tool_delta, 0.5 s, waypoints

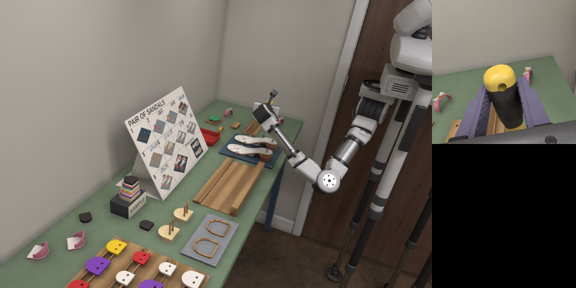R 310 587 1512, 28 21 94, 96 1 -29, 33. Base. Camera 761, 5 47 88, 99 -11 0

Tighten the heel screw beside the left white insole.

R497500497500456500497 B500500500
